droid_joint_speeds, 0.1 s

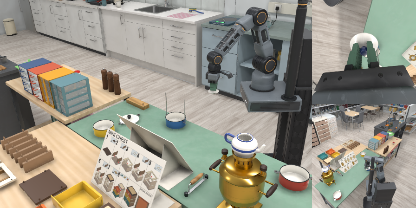R joints -26 10 123 -1 47 -137, 387 157 1013, 0 -1 -100, 29 96 -1, 16. Torso joints 539. Base. Camera 571 1939 1816, 9 -89 -45, -100 -7 -6

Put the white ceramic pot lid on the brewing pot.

[-0.03, -0.04, 0.04, -0.01, -0.01, 0.03, 1.00, 0.000, -0.213, -0.002, 0.22]
